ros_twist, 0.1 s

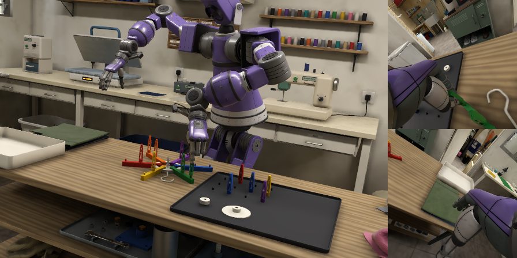R 371 -389 222, 0 0 -100, 95 30 0, 96, tips 15 -12 123, 21 106 124, 4 106 125, -13 107 122. L 459 345 83, 3 4 -100, -51 -86 -5, 0, tips 14 -34 124, 16 -54 125, 7 -44 63, -10 -38 59. Base. Camera 1321 1367 489, -63 -75 -22, -78 62 9

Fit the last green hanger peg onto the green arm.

right_twist: {linear: {x: 0.000, y: 0.000, z: 0.000}, angular: {x: 0.00, y: 0.00, z: 0.00}}
right_gripper: {position: 0.096}
right_thumb: {thumb_x: 0.000, thumb_y: 0.000, thumb_z: 0.000}
right_index: {index_x: 0.000, index_y: 0.000, index_z: 0.000}
right_middle: {middle_x: 0.000, middle_y: 0.000, middle_z: 0.000}
right_ring: {ring_x: 0.000, ring_y: 0.000, ring_z: 0.000}
left_twist: {linear: {x: 0.001, y: 0.001, z: -0.019}, angular: {x: 0.00, y: 0.00, z: 0.00}}
left_gripper: {position: 0.000}
left_thumb: {thumb_x: 0.000, thumb_y: 0.000, thumb_z: 0.000}
left_index: {index_x: 0.000, index_y: 0.000, index_z: 0.000}
left_middle: {middle_x: 0.000, middle_y: 0.000, middle_z: 0.000}
left_ring: {ring_x: 0.000, ring_y: 0.000, ring_z: 0.000}
cmd_vel: {linear: {x: 0.000, y: 0.000}, angular: {z: 0.00}}
